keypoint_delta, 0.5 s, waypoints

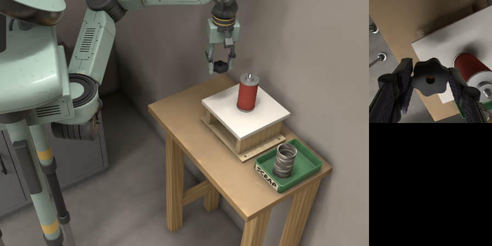R 123 861 1131, 0 100 0, 99 0 15, 45. Base. Camera 1897, 1 70 71, 100 -2 0

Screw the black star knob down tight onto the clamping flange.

R574473481517499476480500526
